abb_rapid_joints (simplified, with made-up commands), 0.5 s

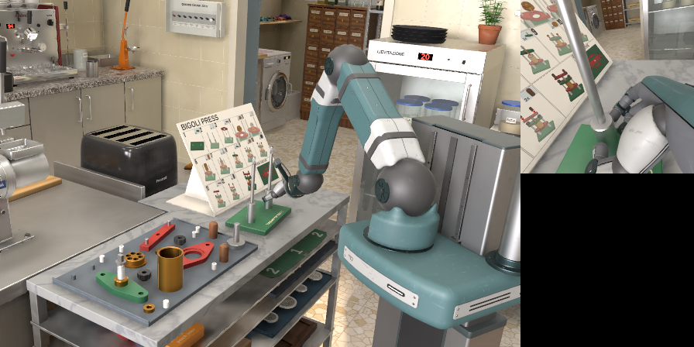R joints 99 49 114 -40 67, -1 -616 52, 46 -62 -63, -83 -55 -6, 20, tips 16 22 107, 17 71 108, 6 43 72. Torso joints 708. Base. Camera 809 715 670, -48 -82 -33, -87 49 6
MoveAbsJ [99.1,48.9,113.8,-40.1,66.8], v10, fine, tool0;
g_MoveTo 19.5;
Set_thumb [16.0,22.5,106.8];
Set_index [16.7,70.9,107.8];
Set_middle [6.1,43.1,71.9];
Set_torso [708.1];
Set_base [0.0,0.0,0.0];

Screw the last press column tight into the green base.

MoveAbsJ [98.8,46.2,110.7,-27.9,48.7], v100, fine, tool0;
g_MoveTo 18.6;
Set_thumb [16.9,23.5,106.8];
Set_index [16.9,70.6,107.8];
Set_middle [6.1,43.4,74.3];
